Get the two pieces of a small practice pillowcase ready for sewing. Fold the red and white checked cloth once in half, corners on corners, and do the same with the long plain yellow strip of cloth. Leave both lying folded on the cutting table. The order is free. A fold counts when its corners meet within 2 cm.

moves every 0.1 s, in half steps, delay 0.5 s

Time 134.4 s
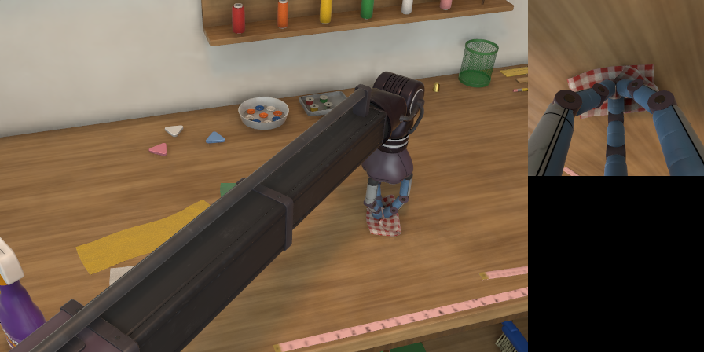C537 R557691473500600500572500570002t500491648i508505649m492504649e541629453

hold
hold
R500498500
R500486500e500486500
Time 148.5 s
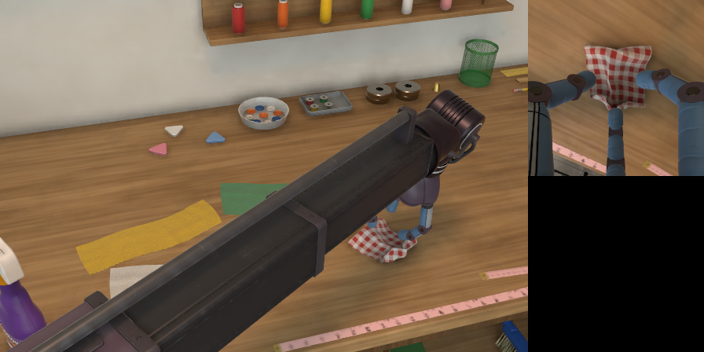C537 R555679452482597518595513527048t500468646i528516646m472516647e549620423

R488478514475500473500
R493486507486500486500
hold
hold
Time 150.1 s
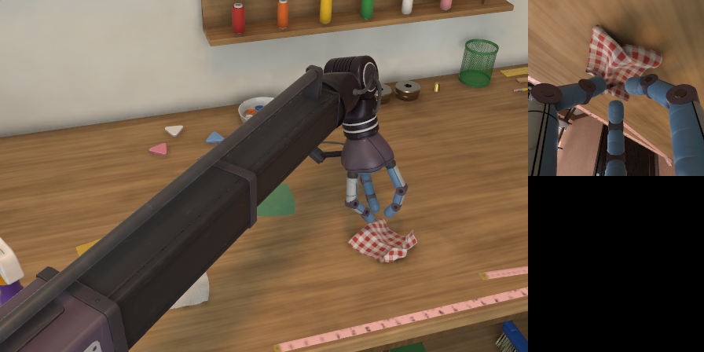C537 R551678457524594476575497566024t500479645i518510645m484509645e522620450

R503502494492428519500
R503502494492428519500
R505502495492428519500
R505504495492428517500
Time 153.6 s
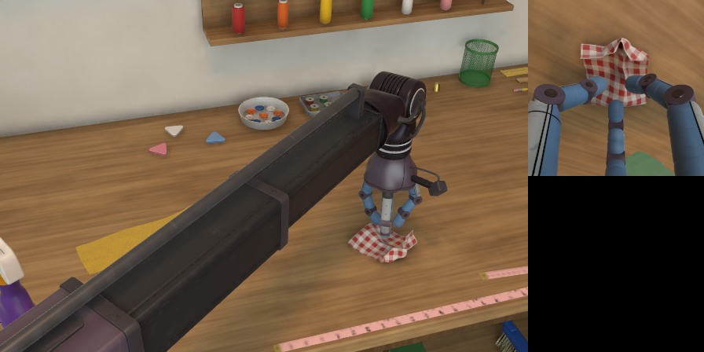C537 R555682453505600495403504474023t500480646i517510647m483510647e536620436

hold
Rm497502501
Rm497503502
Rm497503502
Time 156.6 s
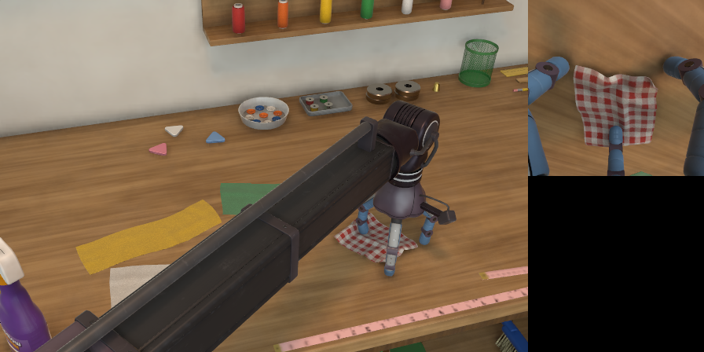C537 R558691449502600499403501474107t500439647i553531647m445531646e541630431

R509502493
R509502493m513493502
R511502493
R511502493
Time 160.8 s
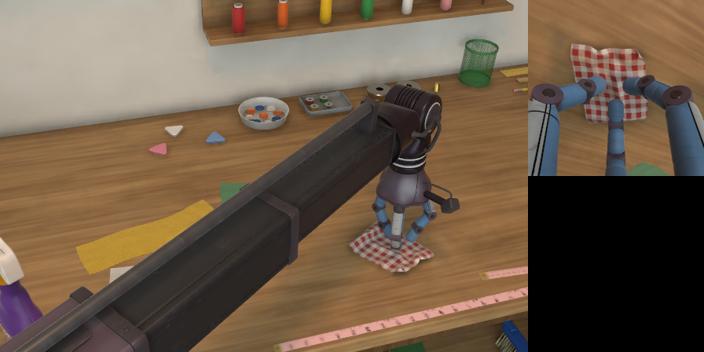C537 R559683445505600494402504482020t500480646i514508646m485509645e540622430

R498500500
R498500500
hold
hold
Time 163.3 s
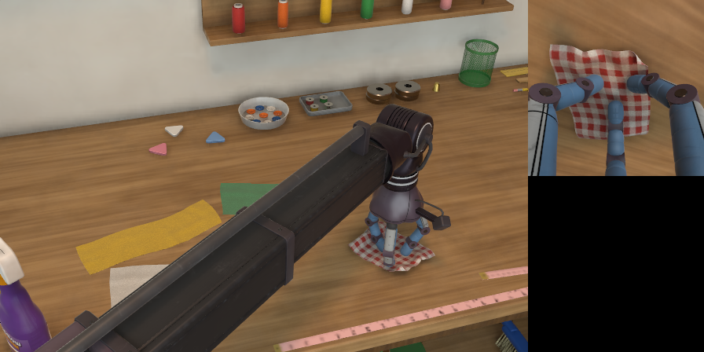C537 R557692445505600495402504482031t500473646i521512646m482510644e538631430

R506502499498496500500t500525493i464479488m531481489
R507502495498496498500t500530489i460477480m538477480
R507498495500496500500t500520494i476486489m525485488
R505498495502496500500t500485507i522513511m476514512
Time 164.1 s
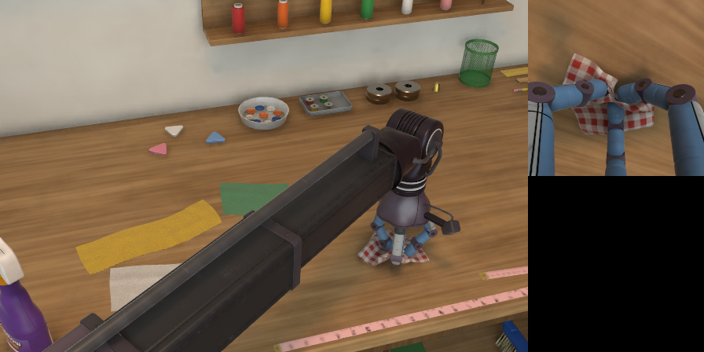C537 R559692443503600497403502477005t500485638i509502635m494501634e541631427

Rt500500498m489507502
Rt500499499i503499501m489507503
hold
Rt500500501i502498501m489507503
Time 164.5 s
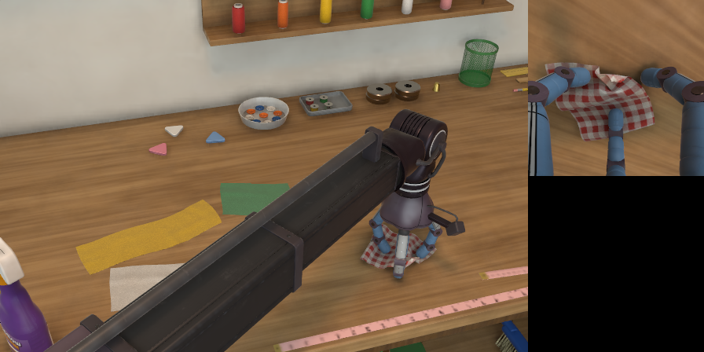C537 R561692442503600498403502475060t500460647i534520647m471517645e542630425

Rt500501501m489507504
R500490502e494488503
R500474504i502497501m488508504e494472503
R500458504i500499500e492456503
R498452500i498500500m502499500e494452503
R500460498m508495498e496462500
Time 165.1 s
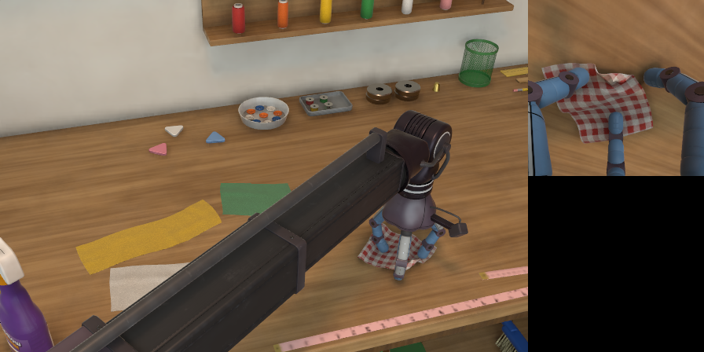C537 R561692442501600498403501474062t500461646i534521646m468518645e543631425

R500480500i498500500m509494498
hold
hold
hold
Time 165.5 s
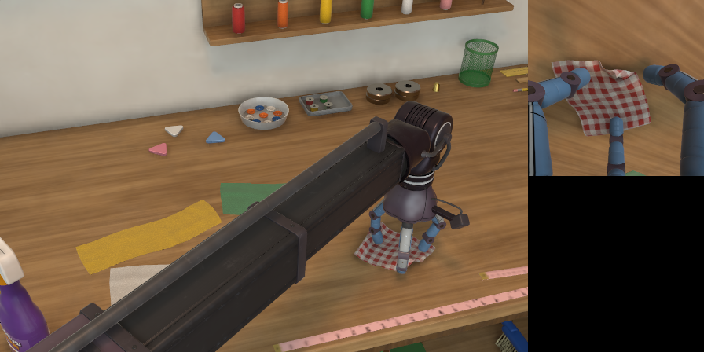C537 R561687442502600498403501474070t500462646i536519647m457526649e543626425

hold
R498500502500496496500t500503501i496498500m503498500
R499500506499492494500t500508501i492495500m508495500
R497498510499486490500t500512500i489494500m511494500
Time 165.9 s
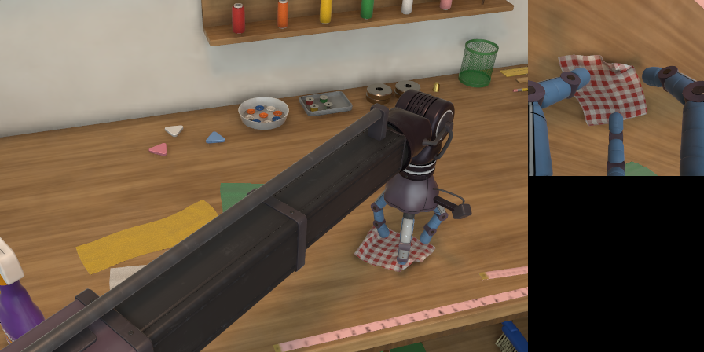C537 R561683442502600498403502474062t500462646i534519647m466520647e543621425

R498498514499484488500t500513500i489493500m511494500
R496498517498480486500t500506499i495497499m505497499
R496496517498480486500t500509496i488493495m512493495
R496496517498480486500t500503500i497499500m502499500
R496496517498482486500t500502501i498499501m502499501
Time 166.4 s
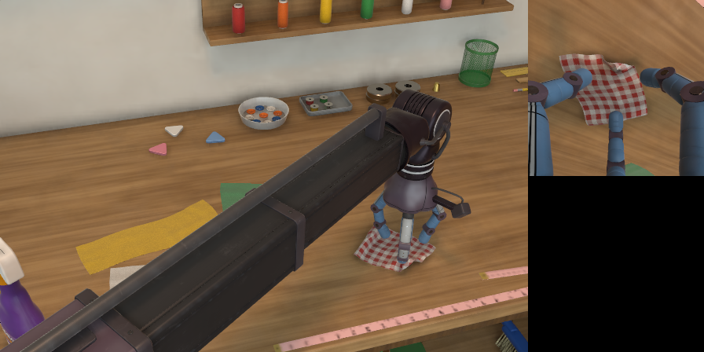C537 R561683443504600498404503472054t500465647i530517647m469518647e542621426

R495496513499484488500t500505498i492495497m508496497
R497496510497488490500t500519491i476486486m524486486
Rt500502499i498499499m502499499
Rt500493504i510506505m491505505
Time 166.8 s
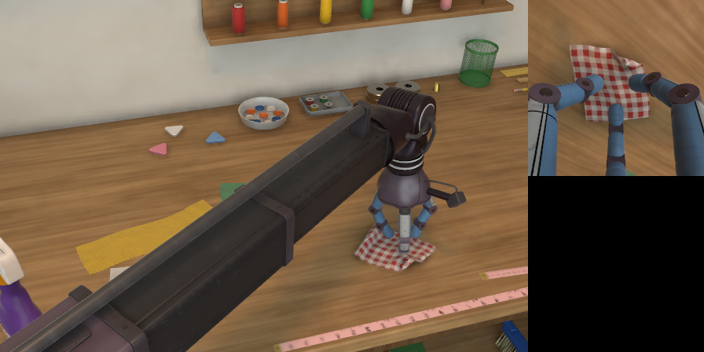C537 R560683446512599498409510460029t500478646i519511646m480511645e537621428

R500500500t500490505
hold
hold
R500504500
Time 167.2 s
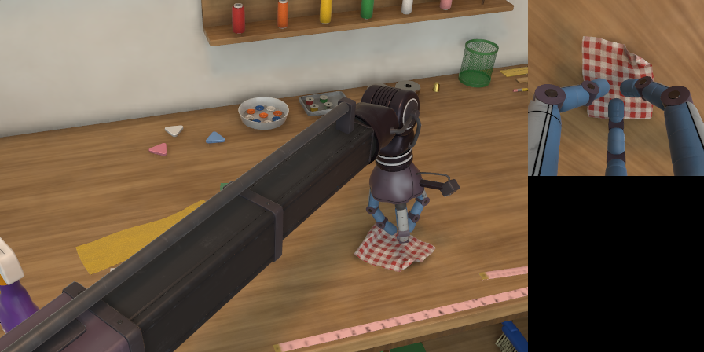C537 R560682448520598498415517451004t500488642i507504641m492505641e532621430

R500518500e500518498
R500536500e500536498
R500548500e500548498
R500546500e500546498
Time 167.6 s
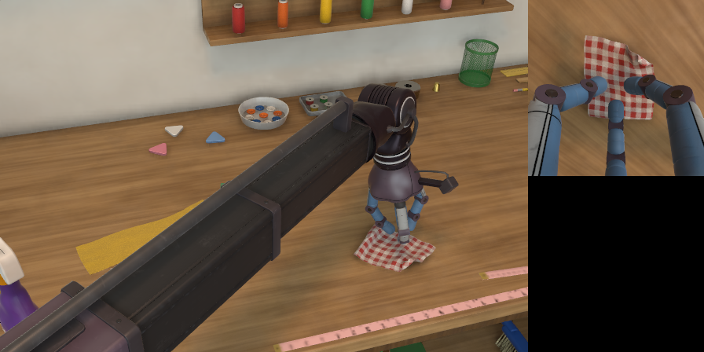C537 R560682449521598497415517450022t500480646i516509646m484509646e532621431

R500534500e500534498
hold
hold
R502500500500498500500
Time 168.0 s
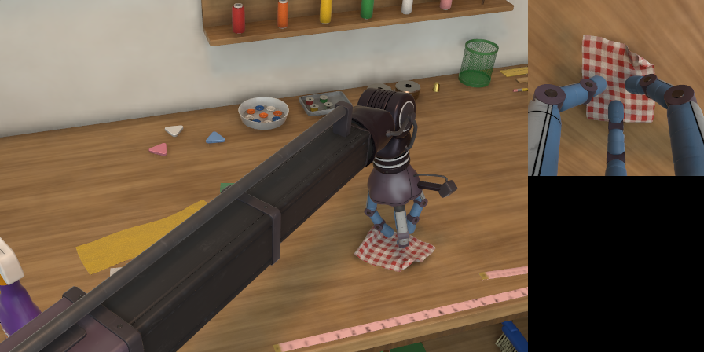C537 R560684449521598497415517450024t500480647i517510646m483510646e532624431

Rm497502502
Rm496503503
hold
R502500500t500495500i504502500m491506503
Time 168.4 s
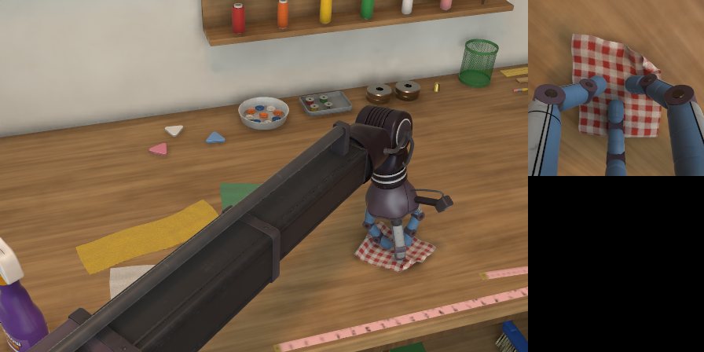C537 R560691449521598497415517450022t500480647i517510646m485508645e531631431

R504500498504500498500t500490500i509505500m485510503
R505500495506500497500t500485500i513508500m477514502
R505500495506500497500t500484500i515509500m470518501
R506500497504500500500t500487499i512507500m469520500
R504500500504500498500t500493500m471519500
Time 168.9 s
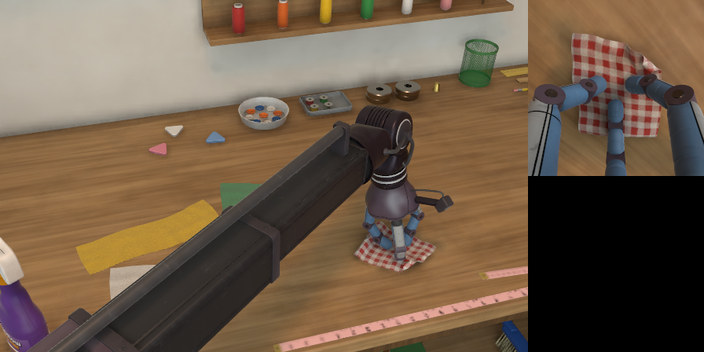C537 R560691449521598498415517449022t500480647i517510646m485508645e532631430

R504500500504498498500i504502500m473518501
R502500500504498498500m476517502
R504500500504500498500m478516502
R504500500504500498500m479516503
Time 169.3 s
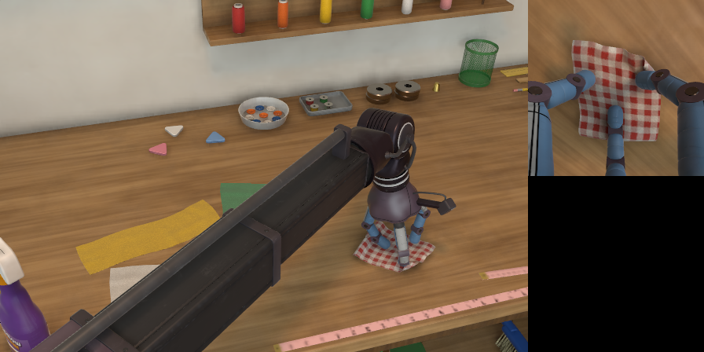C537 R561691448522598501416519450050t500464647i529517646m475514644e532631428

hold
R504502502502498498500m480515503
R504502502502500496500m481515503
R504502500502500496500m482515504
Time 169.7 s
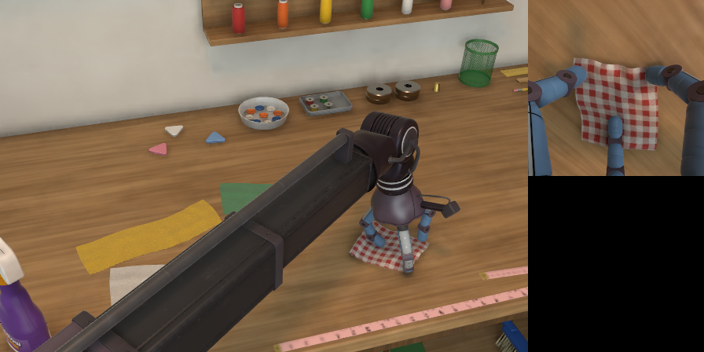C537 R562691447523597504416522450069t500457647i537521646m463520643e533631425

R504502502502500496500m484514504
R506504501m485513503
R508504501499500494500m486514503
R510504501499500494500m488513503
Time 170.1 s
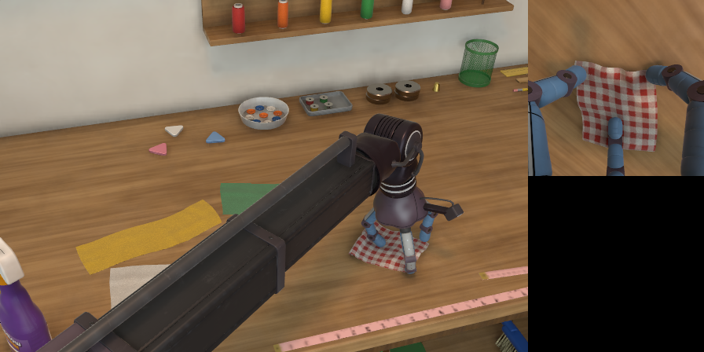C537 R563690446522597507416523451071t500457647i537521646m460522644e533631423

Rm489513503
R508502503m491513503
Rm492512503
Rm494512503
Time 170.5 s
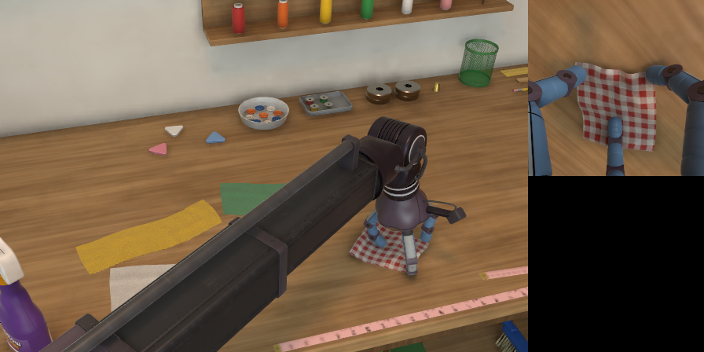C537 R563690445522597510416524452073t500457647i537521646m458522646e534631421

Rm495511503
Rm496510503
R506500503m497510503
R506488503m498510503e487486510
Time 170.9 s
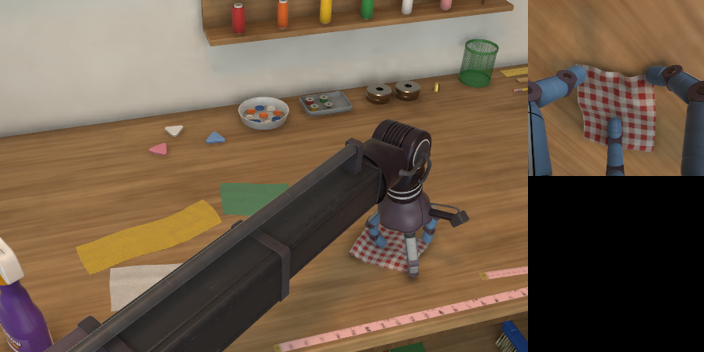C537 R564690445521597512416524452073t500457647i536522646m457523646e535631419

R506472503m499509503e487470510
R502456504m501507502e487456510
R498452500m504497499e489454505
R498464500m506491498e492466503
Rm505491497
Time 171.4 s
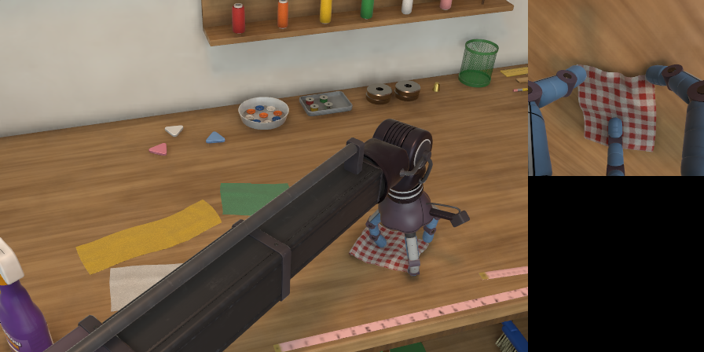C537 R564690445520597512416524452074t500457647i537521646m457524647e535631419

R500496500
hold
hold
hold
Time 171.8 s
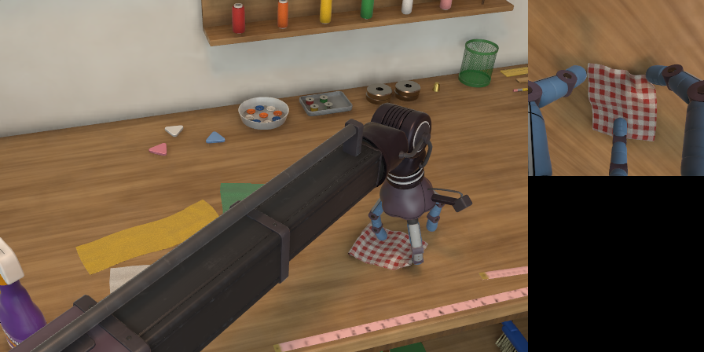C537 R565683445523597510416525452075t500457647i537521646m459529649e534624420

R500502500498500504500t500505500i496498500m504497500
R502504502497502510500t500511500i491495500m509494500
R504508502494504517500t500512500i490494500m510494500
R506508501492506521500t500502500i499499500m502499500
R504508502491506523500t500510497i488493496m512493496
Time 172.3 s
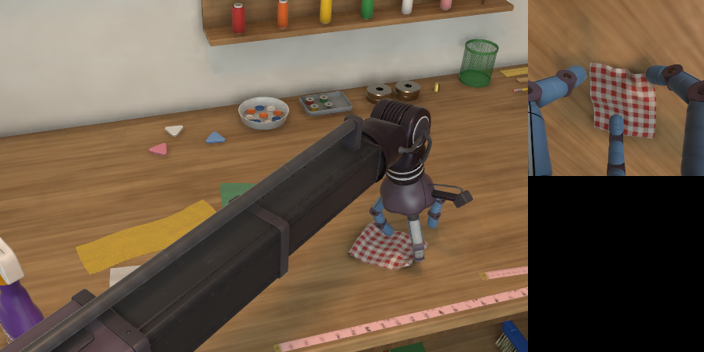C537 R565682445524597510416526451070t500457647i537521646m463522647e534622421

R504506502489506523500t500503500i498499500m502499500
R504504502490504521500i497499501m503498501
R504502502494504517500t500507498i492496498m508495498
Rt500518493i478487490m522487490
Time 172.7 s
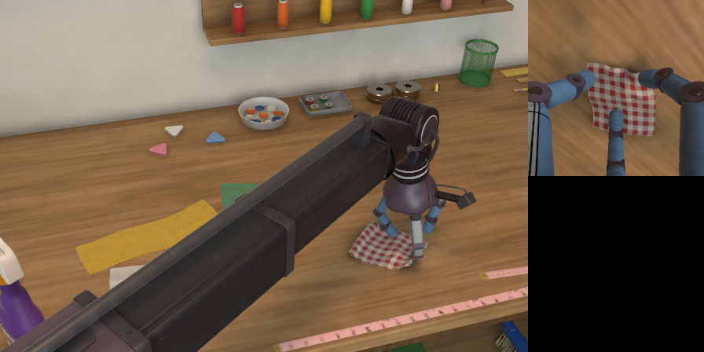C537 R565683445517598507414518452050t500468647i529517646m471517647e537622422

Rt500498501i501501501m498501501
Rt500491503i509505504
hold
hold
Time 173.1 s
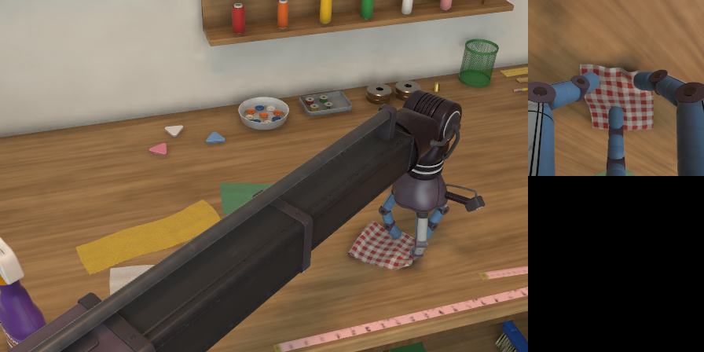C537 R565684446503600501411503455041t500472647i525515646m475514646e546622426

hold
R500510500e500510502
R500526500e500526502
R500540500e500540502
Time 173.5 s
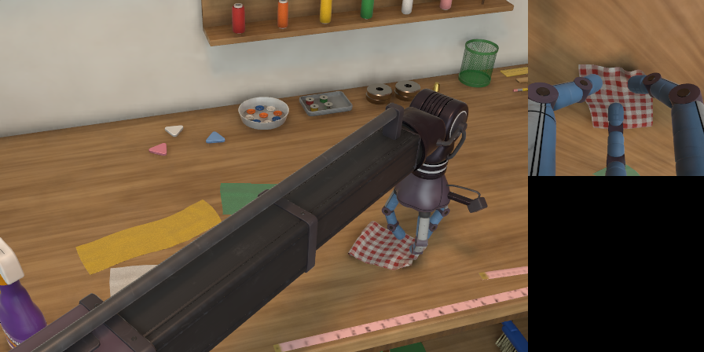C537 R565684446500600500411500455035t500473646i522513646m478512646e548622427

R500544500e500544502
R500534500e500534502
hold
hold
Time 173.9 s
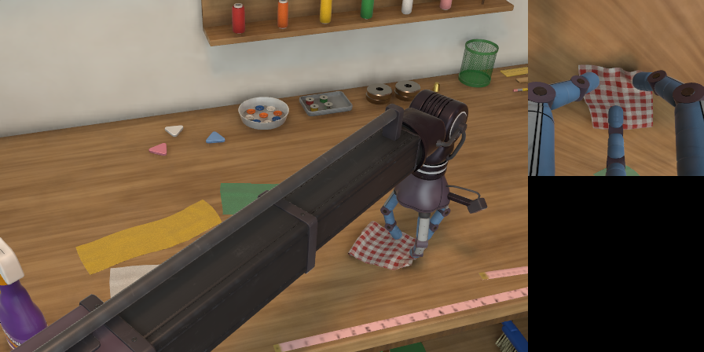C537 R565685446500600500411501455041t500472646i524514647m475514647e548623427

hold
Rm500502501
hold
hold
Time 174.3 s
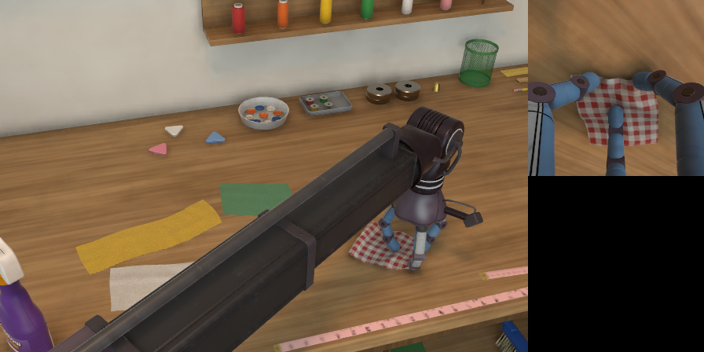C537 R565692445500600500411501455040t500471646i524513646m475513646e548630427

Rt500504501i497499501m503500501
Rm504499501
Rt500505500
Rt500506499i496498500m504498500
Ri496498500m504498500
Rt500505500
Ri497498501m503499501
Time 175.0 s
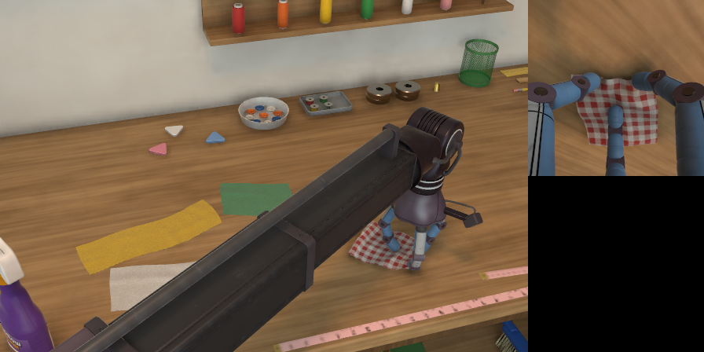C537 R565692445500600501411501455038t500473647i524513646m476513646e548630427

Rt500503501i497498501m503499501
R500502502t500504501i497498501m503498501
Rt500504501i497498501m503498501
Rt500505500i497498500m503498500
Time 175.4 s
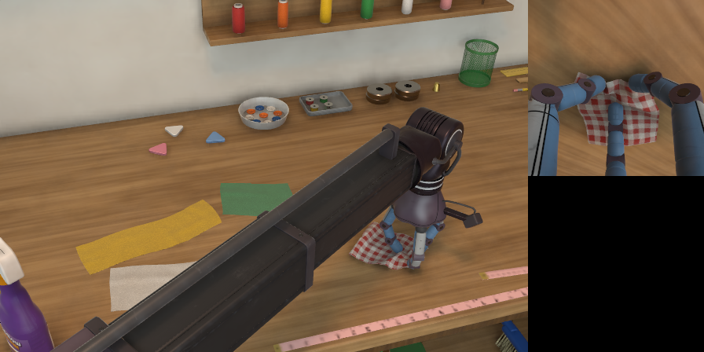C537 R565692445500600500411501455028t500479646i520511646m481510646e548630427

Rt500505500i497498500m503498500
R498502500498500502500t500505500i497498501m503498501
Rt500504501i497498501
R500502502t500504501i497498501m503499501
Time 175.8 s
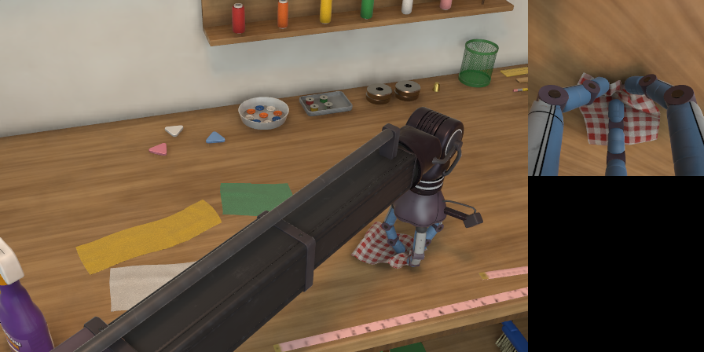C537 R566692445501600501411501455019t500483647i516509646m485509646e548630427

Rt500504500i496498500m504499500
Rt500505500i496498500m504498500
Rt500505500i498499500m504498500
Rt500509495i488493493m511494493
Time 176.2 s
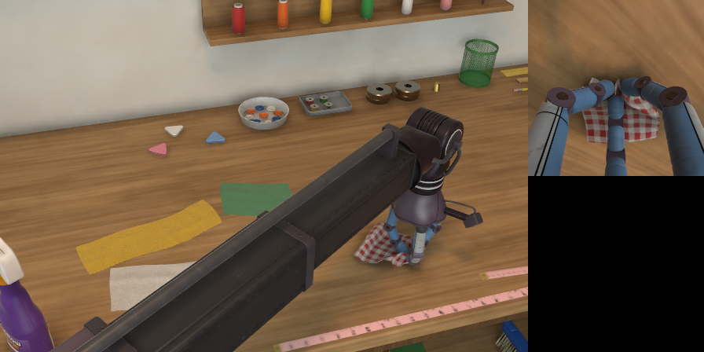C537 R565692445501600500411501455008t500490646i512506646m489506646e548630427

Rt500521486i474485480m526485480
Rt500530477i464478466m535479466
Rt500530477i464478466m535480466
hold
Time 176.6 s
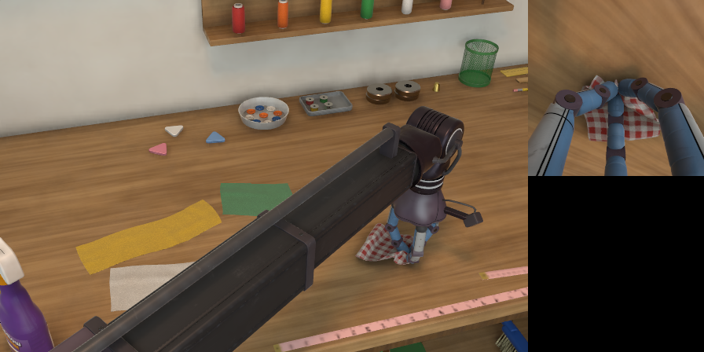C537 R565691445500600500411500455003t500494647i510506647m491505647e548630427

hold
R500500500
R500492500e500490498
R500474500e500472498
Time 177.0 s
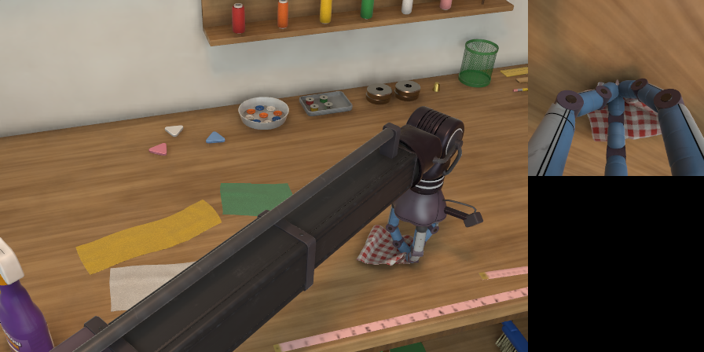C537 R565692446500600500411500455000t500495646i509506646m494504646e548630427

R500454500e500458500
R500438500e500448500
R500436500e500448500
R500440500e500448500
R500450500e500450500
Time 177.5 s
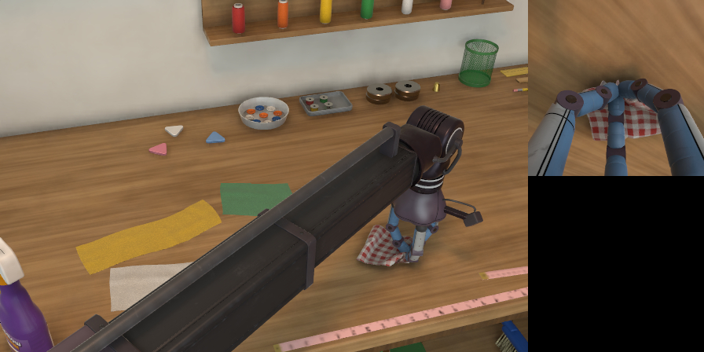C537 R565691446500600500411500455000t500495646i508505646m494503645e548630427

R500468500e500468500
hold
hold
hold
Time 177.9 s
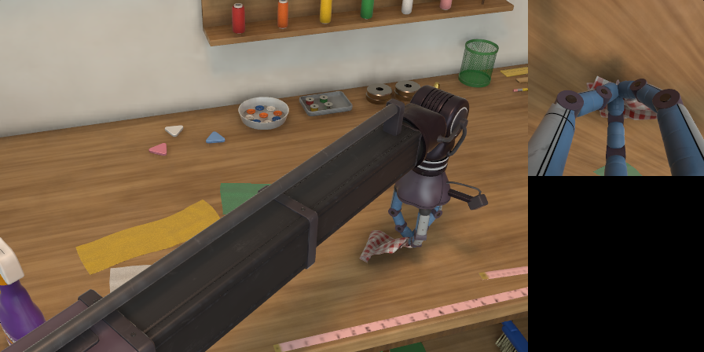C537 R565681446500600500410500455000t500496646i508505646m494503645e548621427

hold
hold
hold
hold
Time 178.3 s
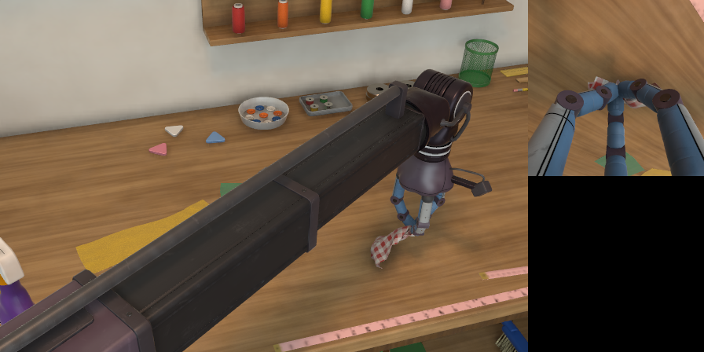C537 R565676446500600500411500455000t500496646i508505646m494503645e548614427

R500498500498500496500
R498498500492500481500
R496492502482500464500
R492482503476500452500
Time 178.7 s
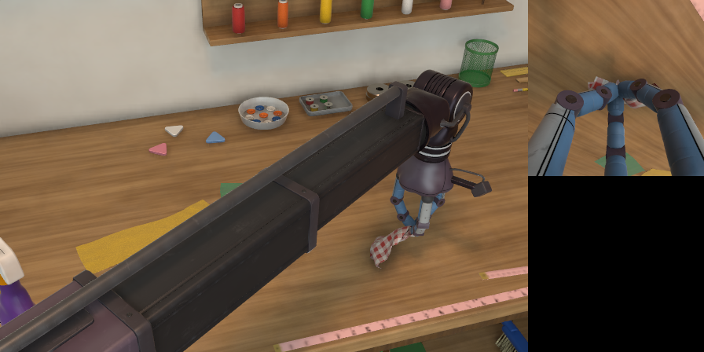C537 R565676446500600500411500455000t500496646i508505646m494503645e548615427

R494470503474500449500
R496462502474500449500
R496456502476500452500
R495456505481500460500
R493460505484500468500
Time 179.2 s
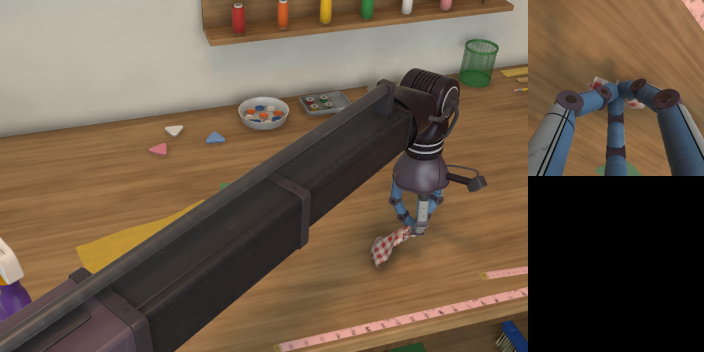C537 R565676445511599495411507455000t500496646i508505646m494503645e542614430

R487468506487500475500
R481476508490500483500
R473490513
R466502518500500500500
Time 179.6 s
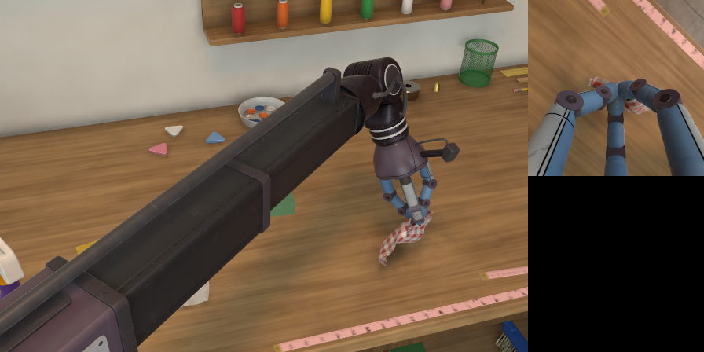C537 R565669446541589478416527452000t500496646i508505646m494503645e526614439

R458514521505500509500
R454518522508500515500
R452524524510500519500
R451526526511500523500
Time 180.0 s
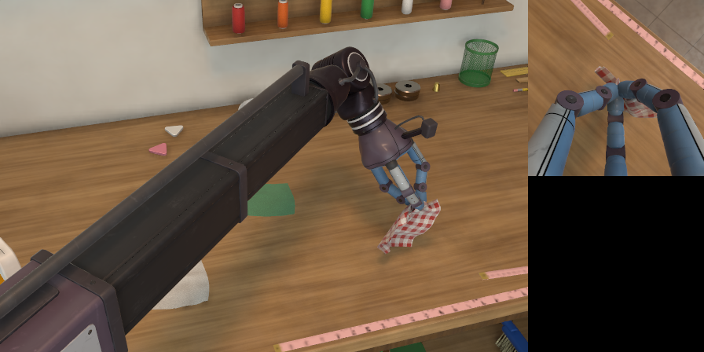C537 R564662446555578471422537449000t500496646i508505646m494503645e516614443

R452532524513500527500
R458532521516500530500
R468534516518500534500
R475530513519500538500
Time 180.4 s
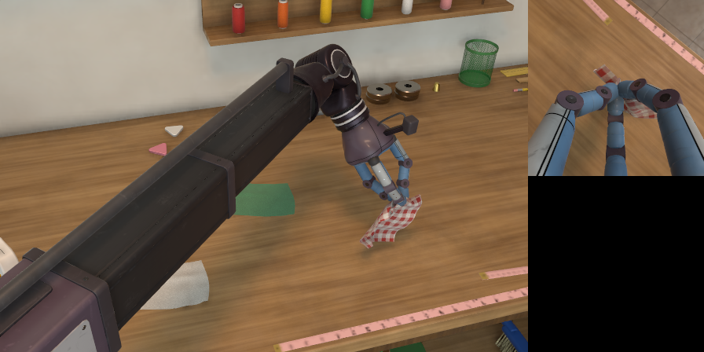C537 R556664450553580472421535450000t500496646i508505646m494503645e511615446

R483526510519500540500
R489520505519500540500
R494514503519500538500
R500506500518500534500
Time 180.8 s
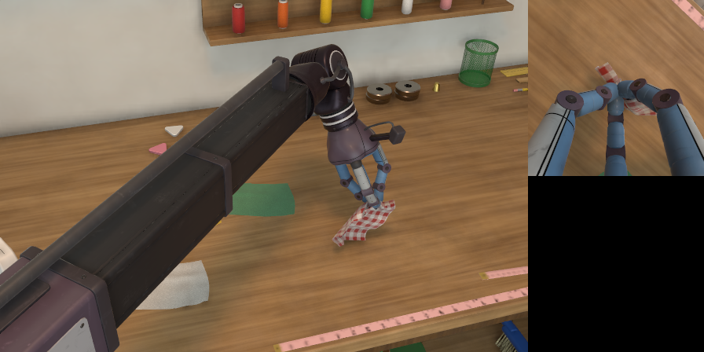C537 R547670455539590480416526453000t500496646i508505646m494503645e510614446

R500502500513500523500
hold
hold
hold
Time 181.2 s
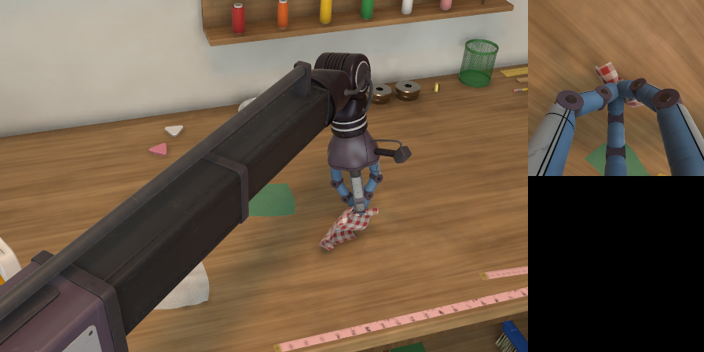C537 R543675458516598491411511455000t500496646i508504646m494503645e519614442

hold
hold
hold
hold
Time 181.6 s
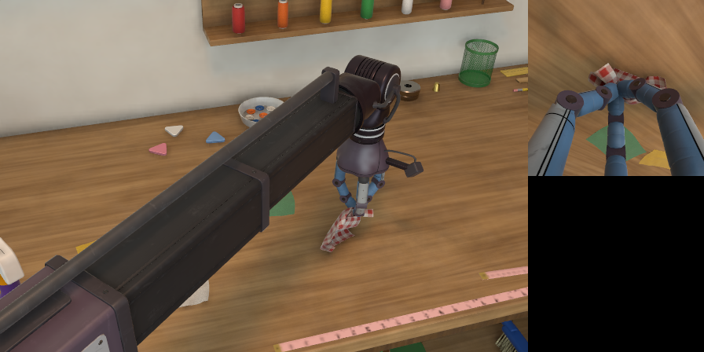C537 R542676458500600500411500455000t500496646i508504646m494503645e527614438

hold
hold
hold
hold
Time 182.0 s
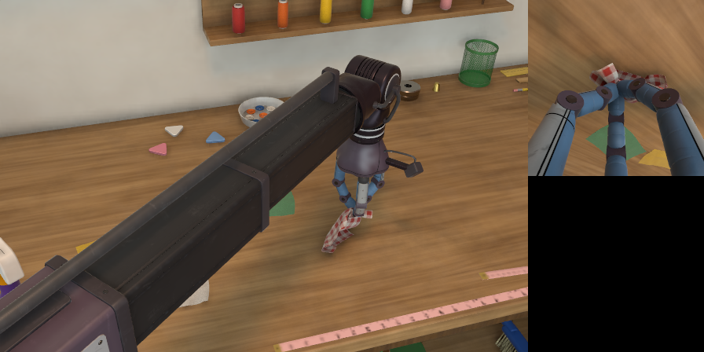C537 R542676458500600500411500455000t500496646i508504646m494504645e527614438

hold
hold
hold
hold
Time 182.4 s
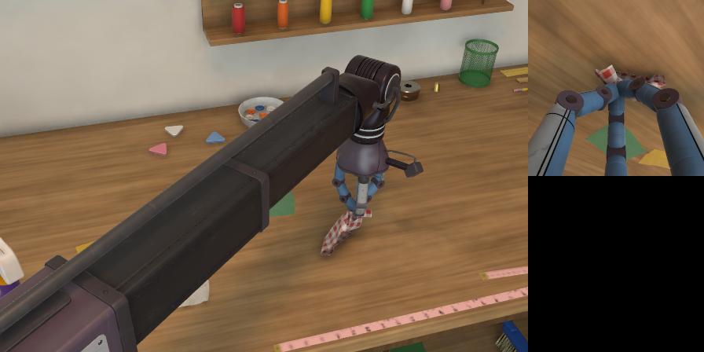C537 R542676458500600500411500455000t500496646i508504646m494504645e527614438

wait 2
R508500497497500494500
R515500492496500486500
R525498487493500477500
R530494484493500471500
R534488482492500467500
R534484482492500465500
R536480482492500465500
R536476482490500465500
